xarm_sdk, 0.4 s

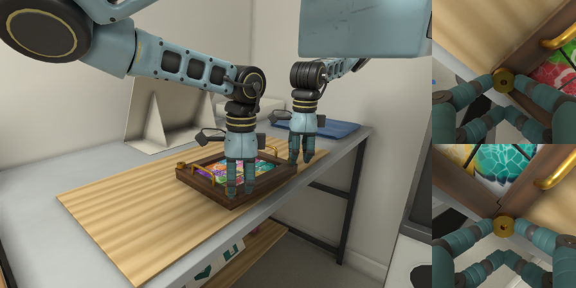R 205 -130 55, 0 0 -100, 57 -82 0, 17, tips 19 -17 130, 19 17 130, -19 5 127, -19 -5 127. L 224 106 55, 0 0 -100, 66 -75 1, 17, tips 18 16 131, 19 -17 131, -19 -5 127, -19 6 127. Base. Camera -76 490 332, 65 -68 -34, -72 -69 -1
right.set_servo_cartesian([204.8, -130.2, 54.8, 180.0, 0.4, 34.6])
right.set_gripper_position(130)
right.move_thumb(18.7, -16.7, 129.9)
right.move_index(18.6, 16.6, 130.3)
right.move_middle(-18.6, 4.8, 126.7)
right.move_ring(-18.6, -5.3, 126.6)
left.set_servo_cartesian([224.4, 106.2, 55.4, 179.7, 0.0, 41.6])
left.set_gripper_position(131)
left.move_thumb(18.3, 16.2, 130.8)
left.move_index(18.6, -17.2, 131.1)
left.move_middle(-18.6, -4.8, 127.2)
left.move_ring(-18.6, 6.3, 127.4)
base.move(0.0, 0.0, 0.0)

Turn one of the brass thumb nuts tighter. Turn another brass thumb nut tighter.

right.set_servo_cartesian([201.1, -117.1, 55.5, 179.7, -0.1, -7.3])
right.set_gripper_position(19)
right.move_thumb(18.7, 6.7, 118.5)
right.move_index(18.6, -17.5, 109.5)
right.move_middle(-18.6, -17.6, 112.2)
right.move_ring(-18.6, 17.0, 112.1)
left.set_servo_cartesian([219.2, 119.8, 55.2, 180.0, -0.4, -0.4])
left.set_gripper_position(15)
left.move_thumb(18.2, -0.1, 123.8)
left.move_index(18.6, 6.7, 120.2)
left.move_middle(-18.6, 6.4, 121.1)
left.move_ring(-18.6, -4.9, 121.2)
base.move(-0.1, -0.1, 0.0)
